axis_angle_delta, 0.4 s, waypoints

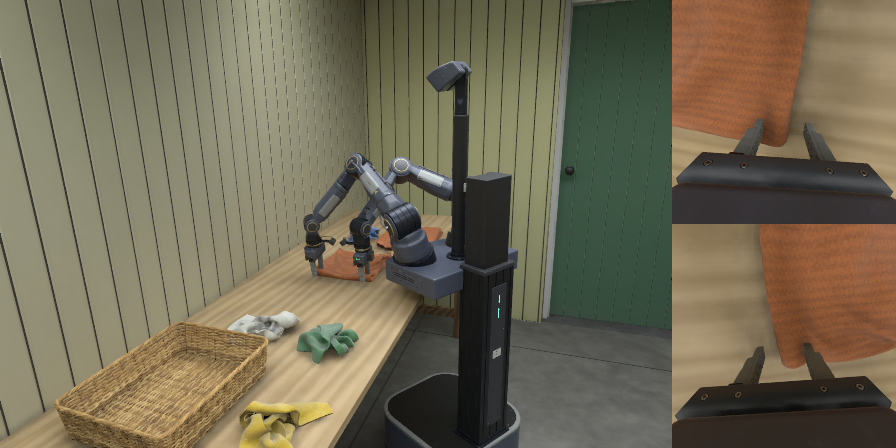R 303 203 833, 7 -12 -99, 52 -84 14, 55. L 491 320 832, 7 -12 -99, -52 84 -14, 57. Base. Camera -1223 1347 1612, 80 -53 -28, -56 -82 -5

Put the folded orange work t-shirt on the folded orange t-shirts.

right position: 0.0 -0.1 -0.5
left position: 0.0 -0.1 -0.3
